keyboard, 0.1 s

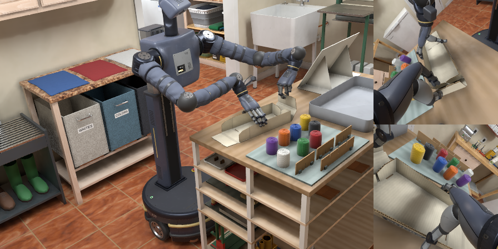R 260 925 1816, 6 100 6, 54 2 -84, 96, tips 15 -33 109, 21 127 109, 4 126 111, -13 125 110, -29 119 91. L 432 851 1918, 9 99 8, 77 -12 62, 17, tips 14 -25 124, 19 -56 126, 5 -58 125, -10 -42 57, -22 -41 51. Base. Camera 973, -4 45 89, 100 9 0

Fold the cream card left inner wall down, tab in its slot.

R> ring -1 -1 0 L> d8 r5 w5 k2 q2 j2 z30 thumb 0 -1 0 index 2 -1 0 middle 1 -1 0 ring 0 1 0
